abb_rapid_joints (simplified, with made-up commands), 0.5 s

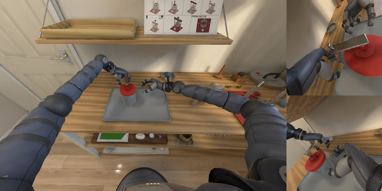R joints 64 52 -80 99 -96 14 -119, 599 -83 126, 0 89 -46, 100 0 0, 50, tips 15 14 124, 24 80 125, 6 79 125, -10 40 66, -21 39 60. L joints 75 12 -61 46 82 -67 -37, 704 46 103, 0 0 -100, -47 88 0, 40, tips 15 -19 124, 23 -74 126, 7 -75 125, -10 -40 66, -21 -39 60. Torso joints 702. Camera 130 -12 554, 68 -10 -72, -15 -99 0
T_ROB_R: MoveAbsJ [64.1,51.6,-79.7,98.5,-95.8,14.0,-119.2], v10, fine, tool0;
T_ROB_R: g_MoveTo 50.4;
T_ROB_R: Set_thumb [15.0,14.0,124.0];
T_ROB_R: Set_index [23.7,79.6,125.4];
T_ROB_R: Set_middle [6.5,79.1,125.0];
T_ROB_R: Set_ring [-10.0,39.9,65.8];
T_ROB_R: Set_little [-21.1,38.7,60.1];
T_ROB_L: MoveAbsJ [75.0,11.9,-60.6,45.8,82.5,-67.1,-36.9], v10, fine, tool0;
T_ROB_L: g_MoveTo 40.2;
T_ROB_L: Set_thumb [15.1,-19.4,123.9];
T_ROB_L: Set_index [23.3,-74.4,125.6];
T_ROB_L: Set_middle [6.5,-74.7,125.4];
T_ROB_L: Set_ring [-9.5,-40.0,66.3];
T_ROB_L: Set_little [-21.5,-39.0,59.8];
Set_torso [702.3];

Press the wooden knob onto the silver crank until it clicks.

T_ROB_R: g_MoveTo 50.2;
T_ROB_R: Set_thumb [15.1,13.7,124.1];
T_ROB_R: Set_middle [6.4,79.0,124.9];
T_ROB_R: Set_ring [-10.0,40.0,66.0];
T_ROB_R: Set_little [-20.8,38.7,60.0];
T_ROB_L: MoveAbsJ [73.3,8.6,-61.0,41.0,80.7,-63.4,-37.9], v80, fine, tool0;
T_ROB_L: g_MoveTo 39.7;
T_ROB_L: Set_thumb [15.2,-19.4,123.9];
T_ROB_L: Set_index [23.7,-74.3,126.0];
T_ROB_L: Set_middle [6.3,-74.0,125.9];
T_ROB_L: Set_ring [-9.5,-40.0,66.4];
T_ROB_L: Set_little [-21.4,-39.0,59.9];
